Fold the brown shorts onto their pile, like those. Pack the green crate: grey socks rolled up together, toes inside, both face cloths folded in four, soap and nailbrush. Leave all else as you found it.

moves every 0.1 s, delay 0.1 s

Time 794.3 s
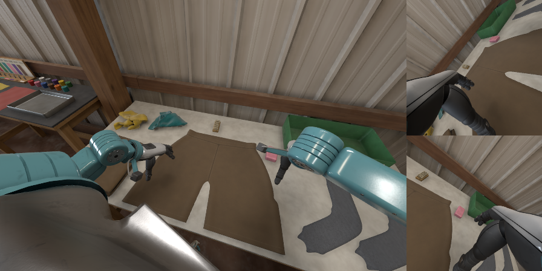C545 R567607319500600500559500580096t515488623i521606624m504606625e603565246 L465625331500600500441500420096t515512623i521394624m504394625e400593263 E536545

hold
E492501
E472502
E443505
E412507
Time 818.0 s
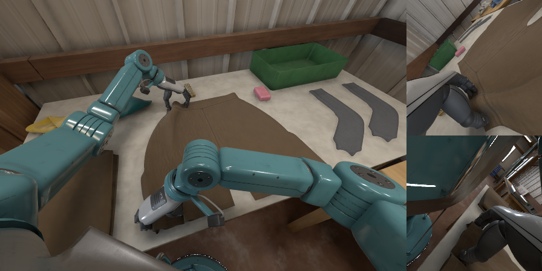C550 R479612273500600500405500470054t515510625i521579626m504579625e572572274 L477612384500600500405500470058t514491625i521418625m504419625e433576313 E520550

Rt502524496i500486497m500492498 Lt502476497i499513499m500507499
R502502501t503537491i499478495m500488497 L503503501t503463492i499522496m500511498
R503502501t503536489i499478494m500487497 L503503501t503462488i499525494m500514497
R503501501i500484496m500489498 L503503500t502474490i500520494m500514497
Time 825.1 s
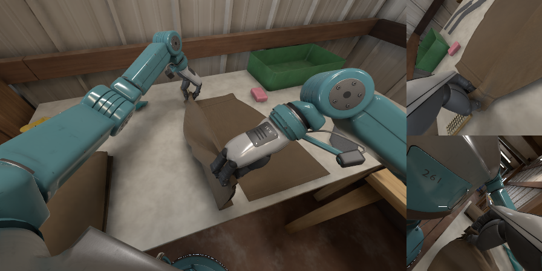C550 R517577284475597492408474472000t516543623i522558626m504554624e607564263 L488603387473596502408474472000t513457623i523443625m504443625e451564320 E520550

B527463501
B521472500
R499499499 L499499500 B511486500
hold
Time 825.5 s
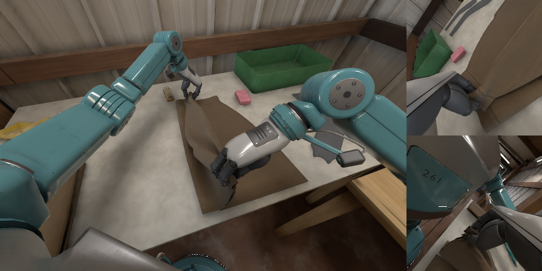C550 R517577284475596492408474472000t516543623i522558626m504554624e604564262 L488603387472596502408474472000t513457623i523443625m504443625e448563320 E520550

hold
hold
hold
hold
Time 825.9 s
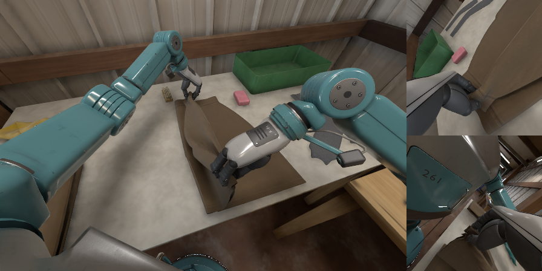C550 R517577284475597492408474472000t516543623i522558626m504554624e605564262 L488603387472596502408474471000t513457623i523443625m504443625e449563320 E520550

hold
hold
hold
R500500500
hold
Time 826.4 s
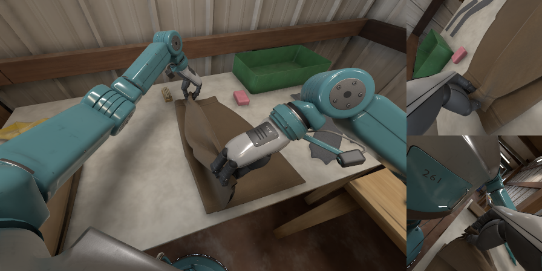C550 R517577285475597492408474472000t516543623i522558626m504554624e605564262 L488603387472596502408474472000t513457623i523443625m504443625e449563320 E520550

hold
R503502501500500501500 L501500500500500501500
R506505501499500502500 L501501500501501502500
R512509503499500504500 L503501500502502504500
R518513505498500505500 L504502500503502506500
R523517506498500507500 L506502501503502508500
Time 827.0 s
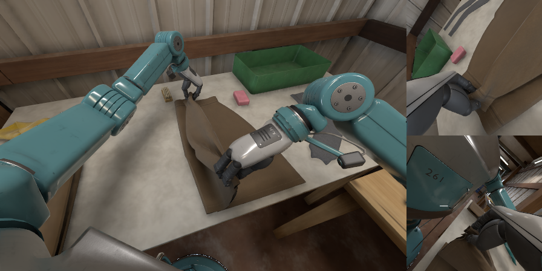C550 R520580285471595491409470472000t516543623i522558626m504554624e607568258 L489604387468595504408471473000t513457623i523443625m504443625e450563320 E520550

R525520507498500508500 L506504501503503509500
R526521507498500508500 L506504501504503509500
R526521507497500508500 L506503500504503509500
R527521507497500507500 L506503500504503510500
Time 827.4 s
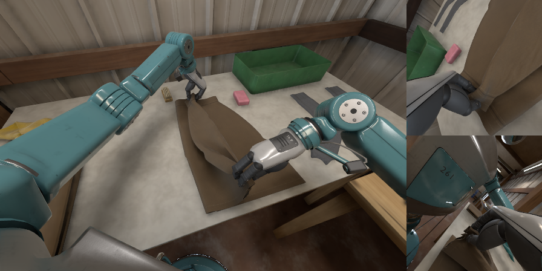C550 R530588288461591488413459473000t516543623i522558626m504555624e611575249 L491605387457590510412461474000t513457623i523443625m504443625e454562320 E520550

R527521508498500507500 L507503501504503510500
R526521508498500508500 L506504501504503509500
R526521507498500508500 L506504500504504509500
R526521507498500508500 L506504501504503509500
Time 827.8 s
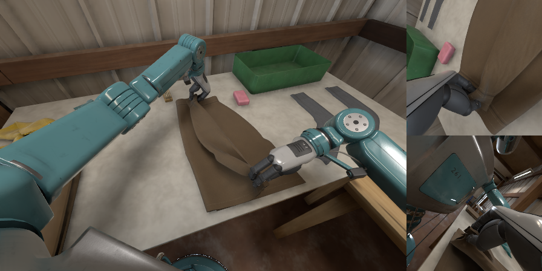C550 R541597291450585485418448475000t516543623i521559626m504555625e611580244 L493606388446582517417450475000t513457623i523443625m504443625e459561319 E520550

R526521507497500507500 L506503501504503509500
R523519506497500507500 L505503501503503508500
R520516505498500506500 L504503500503503507500
R514512504499499504500 L503502500502502506500
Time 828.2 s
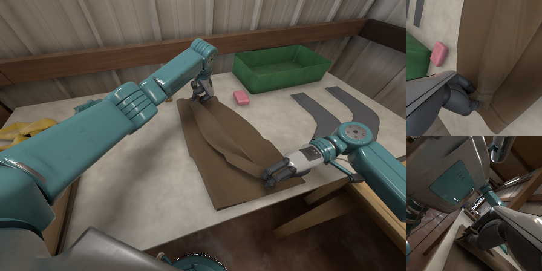C550 R551605294441578482425438477000t516543623i521559626m504555625e610582244 L495607388437574523422442476000t513457623i522444625m504443625e464561318 E520550

R509508502e500498503 L502502500501501504500
R504503501500500500500
hold
hold
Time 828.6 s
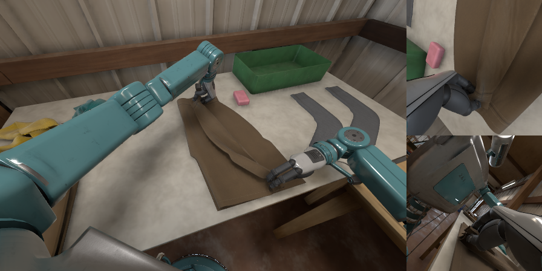C550 R554607295438576481427436477000t516543623i521559626m504555625e609582244 L496607388434571525425438476000t513457623i522444625m504443625e466560318 E520550

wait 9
Rt503529484i498475488 Lt506470484i497520490
Rt501516492i499485493m500496497 Lt504483492i498511495m501505497
Rt499496500i499499498m500506500 Lt502504500i498498500m501496500
Rt498486502i499506500m500510501 Lt501514502i498492501m500492501
Rt499485502i499507500m500510501 Lt502515502i498491501m500492501
R500500500t500487501i500507500 Lt501513501i499492500m500495500
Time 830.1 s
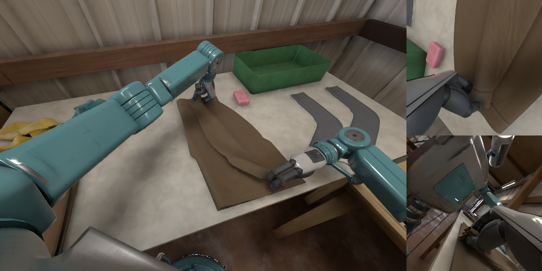C550 R554607295439577481427436477012t515535624i521562625m504563625e609582244 L496607388434571525425438476013t515466624i521438625m504437625e466560318 E520550

Rt500495500i500503500m500502500 Lt500504500i500498500m500499500
Rt500499500i500500501m500499500 L500500500
R501499500t500497500i500503500m500503500 L500499500t500502500i500498500m500497500
R502497501t500492500i500509500m500509500 L502497500t500508500i500491500m500491500
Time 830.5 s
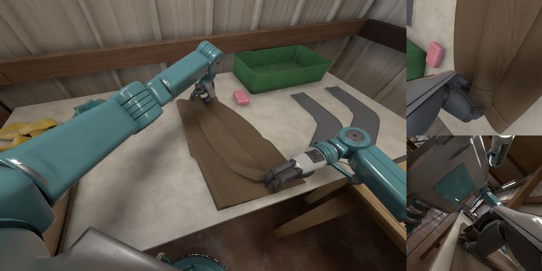C550 R554607295439577481427436477024t515527624i521566626m504566625e610582244 L496607388434571525425438476024t515473624i521434626m504434626e466560318 E520550

R505494502t500488500i500513500m500513500 L505494499t500513500i500487500m500487500
R509490503i500510500 L509490499
R513486504499500500500 L513486499t500506500
R515482505 L515482498500500499500
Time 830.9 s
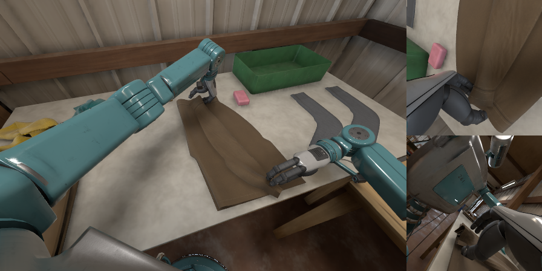C550 R557604296439577481427436477048t515516624i521579626m504579626e611580245 L498604388434571525425438476048t515485624i521421626m504422626e469557318 E520550

R516480506500500499500t500498500i500502500m500502500 L514481497501499498500t500502500i500499500m500498500
R514478506501500496500t500494500i500505500m500505500 L511480496501498495500t500505500i500495500m500495500
R513477507502500494500t500495500 L508479495502496492500t500505500
R511476507502500493500 L505479493502495490500
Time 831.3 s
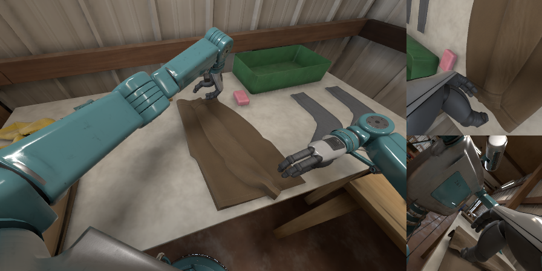C550 R563597298441578481425438477053t515513624i521581625m504581626e612576247 L504597387436573525423441475053t515487624i521419626m504419626e470554318 E520550

R510476506502500493500 L504481492502495490500
R508478505502500493500e506481505 L502483493502496491500
R507483504502500494500 L502485494502497493500
R505488503501500496500 L501490496501497495500
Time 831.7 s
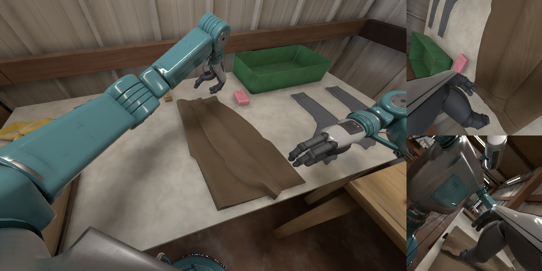C550 R568587301450585484419447475059t515510624i521584625m504584626e615567250 L506589384446581524417455467059t515490624i521416626m504416626e463558319 E520550

R503494502501500498500 L501495498500498497500
R501497501
R500499500
hold
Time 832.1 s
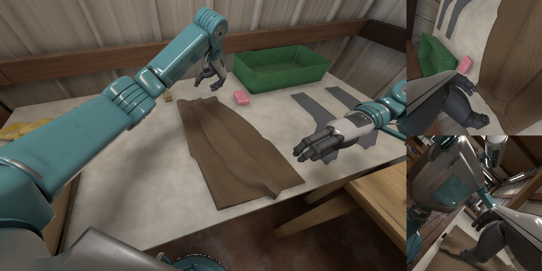C550 R569584301452587485417450474059t515510624i521584625m504584626e615566250 L506587383449583523416458465059t515490624i521416626m504416626e462558319 E520550

hold
B500499502
B502494510
B506486523
B511478537
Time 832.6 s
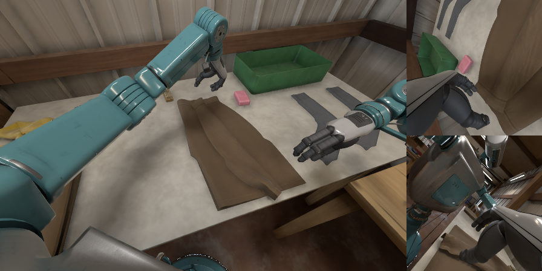C550 R569584302452587485417450474059t515510624i521584625m504584626e616566252 L506587383449583523416458465060t515490624i521416626m504416626e462558319 E520550

B514471549
B517465559
B519460567
B521457571
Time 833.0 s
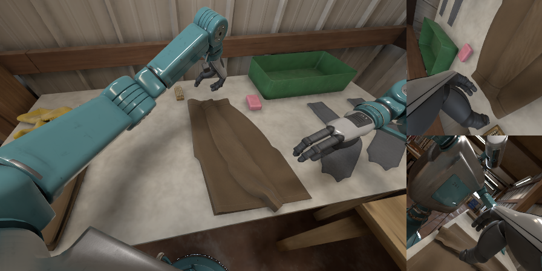C550 R569584302452587485417450474059t515510624i521584625m504584626e617566254 L506587383449583523416458465060t515490624i521416626m504416626e462558319 E520550

B521457573
B521458573
B521459570
B519462564
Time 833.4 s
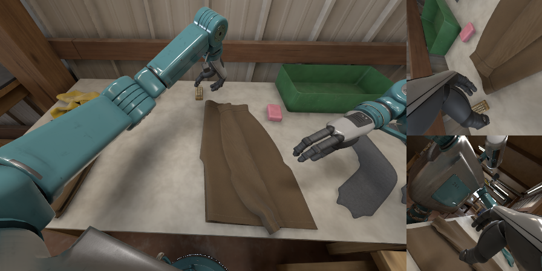C550 R569584302452587485417450474059t515510624i521584625m504584626e616566253 L506587383449583523416458465060t515490624i521416626m504416626e462558319 E520550

B516467556
B512474545
B509481533
B505488520
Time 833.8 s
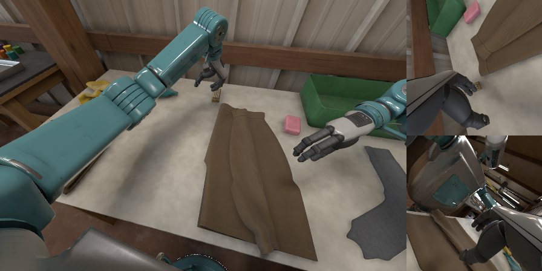C550 R569584301452587485417450474059t515510624i521584625m504584626e615566251 L506587383449583523416458465060t515490624i521416626m504416626e462558319 E520550

hold
hold
hold
hold
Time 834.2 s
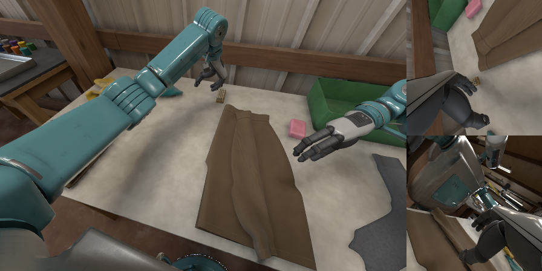C550 R569584302452587485417450474059t515510624i521584625m504584626e615566250 L506587383449583523416458465060t515490624i521416626m504416626e462558320 E520550

hold
hold
hold
E488495
E464485
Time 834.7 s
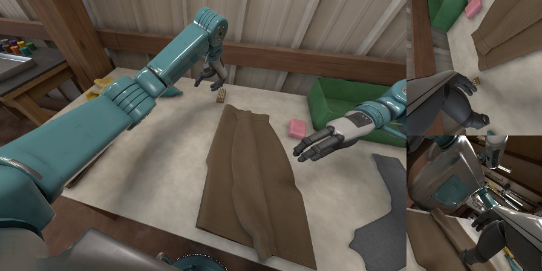C550 R568584302452587485418450474059t515510624i521584625m504584626e615566251 L505587383449583523417458465060t515490624i521416626m504416626e461558319 E519550

E437475
E425470
E436474
hold
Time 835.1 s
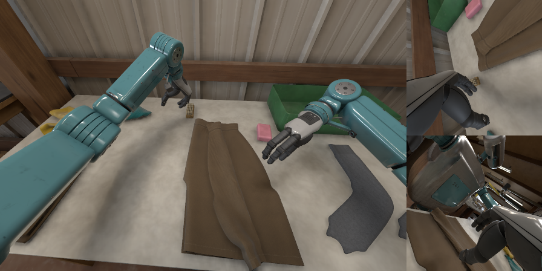C544 R546586316458587472428450452059t515510624i521584625m504584626e605568279 L463589376444583508429458443060t515490624i521416626m504416626e439560303 E504543

hold
hold
hold
hold
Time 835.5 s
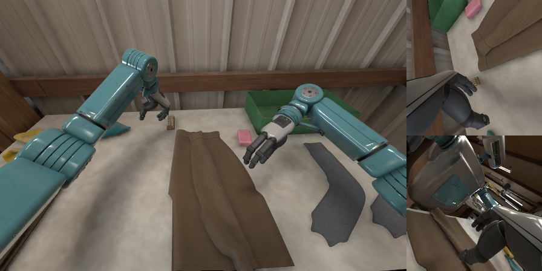C542 R541587318460587470431450448059t515510624i521584625m504584626e602569285 L454590373444583504433458439060t515490624i521416626m504416626e434561299 E500542

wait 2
R499501500500502500500t500506500i500495500m500495500 L501500498500500499500t500494500i500505500m500505500
R497501500500504499500 L502501496500500497500
R494502500500507499500t500506500i500495500m500495500 L504502493501500495500i500505500m500505500
R491503500500511499500t500504500i500495500m500495500 L505502490502499493500t500496500i500505500m500506500
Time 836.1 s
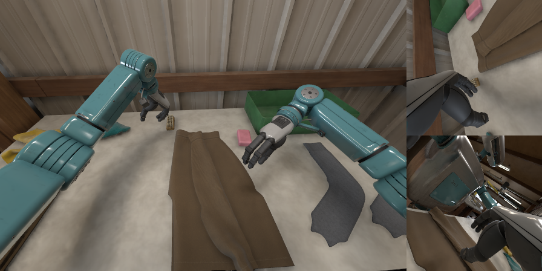C542 R539587318459587472428451452049t515515624i521579625m504579626e603570284 L455590372447585505431461439050t515485624i521421626m504421626e433563298 E500542

R489504499500514498500t500504500i500495500m500495500 L507503486502499491500t500496500i500505500m500506500
R488504499500516498500t500504500i500495500m500494500 L508503484502499490500t500496500i500505500m500506500
R487504499500516498500t500504500i500495500m500494500 L508503484502500489500t500496500i500506500m500506500
R487504500500516498500t500504500i500495500m500494500 L508504484501500489500t500496500i500506500m500506500
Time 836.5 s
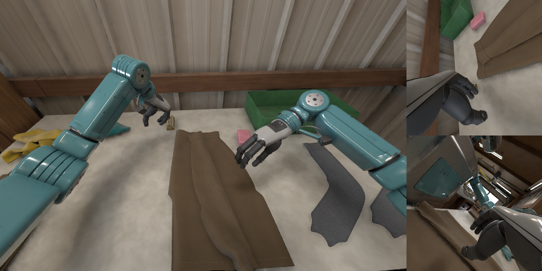C542 R535589318457588480419453466040t515519625i521574625m504573626e607572280 L459591366458590507428471437040t515482624i521426626m504427626e429569295 E500542

R487505500500517498500t500504500i500495500m500494500 L508504484501499489500t500496500i500506500m500506500
R487505500500517497500t500504500i500495500m500494500 L508504484502499489500t500495500i500506500m500506500
R487505499501517497500t500505500i500495500m500494500e512498489 L508504484502499489500t500495500i500506500m500506500
R486505499501516498500t500505500i500495500m500494500e511497490 L508504484502499489500t500495500i500506500m500506500
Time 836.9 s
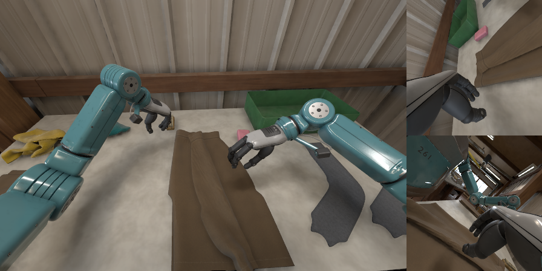C542 R529591319458590492410457490026t515524625i521567626m504565626e613573274 L463593359475596510425487436025t515476625i521435626m504436626e423579289 E500542

R487505499500516498500t500505500i500494500m500494500 L509504484501500489500t500495500i500506500m500506500
R487504500500516498500t500505500i500494500m500494500 L508504484501500489500t500495500i500506500m500506500
R486504500500517498500t500505500i500494500m500495500 L508504484502499490500t500495500i500506500
R486505499500517497500t500505500i500494500 L508504484502499490500t500495500
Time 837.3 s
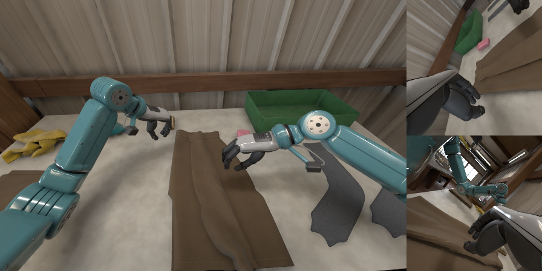C542 R523594319460592502409460511013t515530625i521560626m504558626e616572271 L467595352490599512424500435012t516470625i521442626m504443626e421587283 E500542

R486505499500516497500t500505500 L509505484502499489500t500495500
R486505500500516498500t500505500 L508505484502499489500t499494500
R485506500500516498500t500504499i500497499m500499499 L509506483502500489500t500497499i500502499m500501499
R485507499501516498500t500509497i500494498m500497498 L509506483502500490500t500497500i500500499
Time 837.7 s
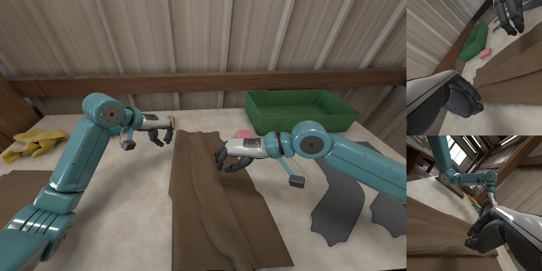C542 R518596319464593510412463530005t515535625i521556626m504556626e617571271 L471597347503599515426513434005t515464625i521444626m504444626e420593277 E500542

R483508500501517498500t500502500i500501500m500500499 L510509482502499490500
R482511501500517498500m500501501 L511512480502498490500i500499500
R479518503500516499500 L514518477503497491500
R476524504500515499500 L516524475504496493500
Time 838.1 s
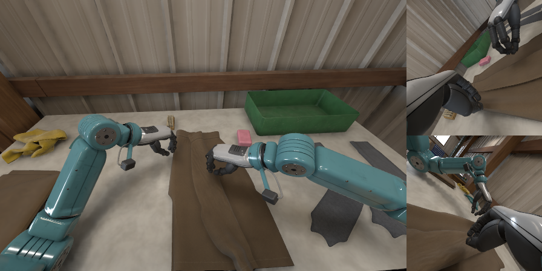C542 R510601320471594518421466551003t515538624i521556625m504556625e609579274 L477602337519596519431527433003t515462625i521444625m504445625e419604264 E500542

R477526504500512500500 L517525475504496495500
R505493498500496500500 L499499500500500500500
hold
hold
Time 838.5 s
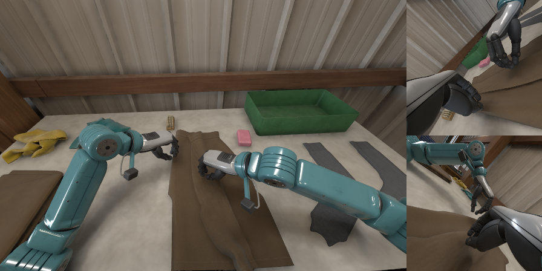C542 R509602320471594519423466553003t515538624i521556625m504556626e608581274 L477602337519596521431528433003t515462625i521444625m504445625e419604263 E500542

hold
hold
Le496498501
Le489494502
R500500501 Le485491503
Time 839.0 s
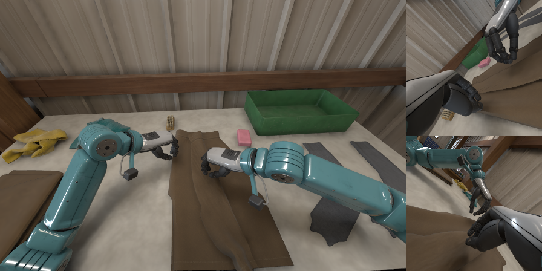C542 R509602320471594519422466553003t515538624i521556625m504556626e608580274 L477602337519596520431528433003t515462625i521444625m504445625e417603263 E500542

Le486491502
hold
hold
hold
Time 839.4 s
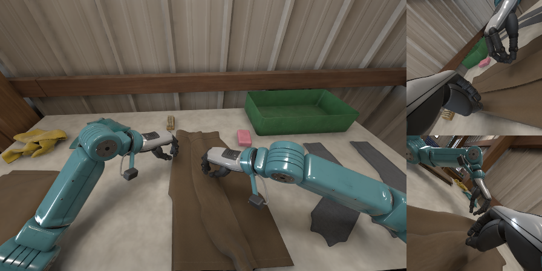C542 R509602320471594519422466553003t515538624i521556625m504556626e608580274 L477602337519596521431528433003t515462625i521444625m504445625e414601264 E500542

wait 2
L500502500
L500503500
L500504500
L500503500
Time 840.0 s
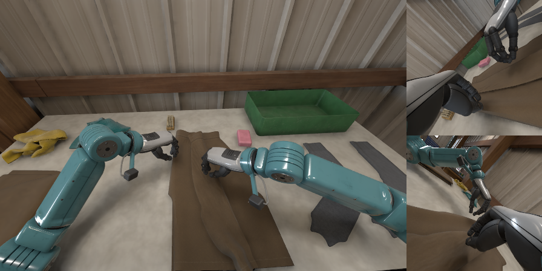C542 R509602320471594519422466553003t515538624i521556625m504556626e608580274 L477603337519596521431528433003t515462625i521444625m504445625e414601263 E500542

L500503500
L500503500
L500504500
L500503500
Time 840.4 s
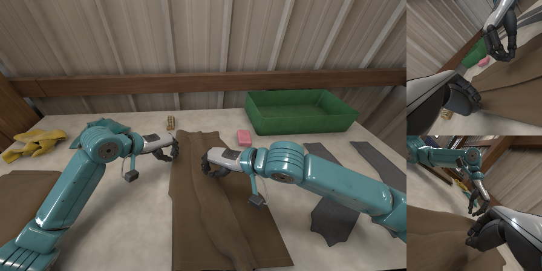C542 R509602320471594519422466553003t515538624i521556625m504556626e608580274 L477604337519596520431528433003t515462625i521444625m504445625e414602263 E500542

L500503500
L500503500
L500504500
L500503500
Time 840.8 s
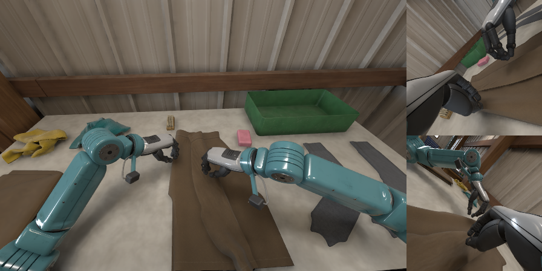C542 R509602320471594519422466553003t515538624i521556625m504556626e608580274 L477606337519596521431528433003t515462625i521444625m504445625e414602262 E500542

hold
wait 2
L500501500
R500501500e500498497 Le500497497
Re499495495 L500501500e501494495
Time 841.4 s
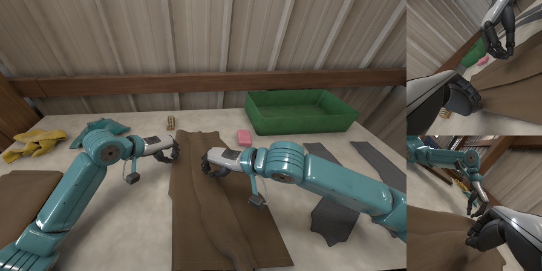C542 R509602320471594519422466553003t515538624i521556625m504556626e608580274 L477606337519596520431528433003t515462625i521444625m504445625e414602261 E500542

Re499492494 Le501491493
Re499490493 Le502489492
Re498488491 Le502486490
Re498487490 L500502500e502484489
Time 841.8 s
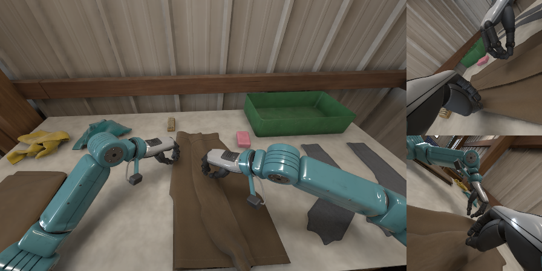C542 R509608322471594519422466553003t515538624i521556625m504556626e608581273 L477611339519596521431528433003t515462625i521444625m504445625e415603260 E500542

R500501500e498485490 Le502483489
Re497485491 Le503482489
Re497484491 L500500500e503481490
Re496484491 Le503481491
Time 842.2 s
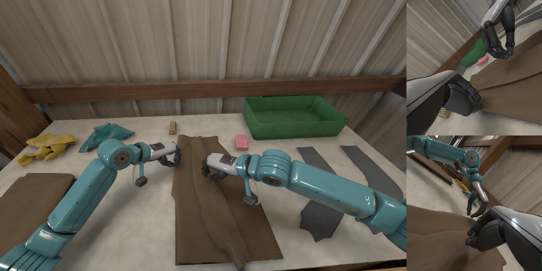C542 R509617326471594519422466553003t515538624i521556625m504556626e606583273 L477621343519596520431528433003t515462625i521444625m504445625e416604260 E500542

Re496484492 Le503481491
R500500500e496485493 L500500500e504482492
Re497486494 Le504484493
Re497488495 Le503486495
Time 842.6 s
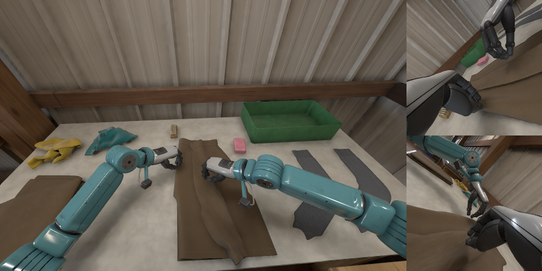C542 R509625330471594519422466553003t515538624i521556625m504556626e605586274 L477629347519596520431528433003t515462625i521444625m504445625e417605260 E500542

R500499500e497490496 Le502488496
Re498493497 L500499500
hold
hold
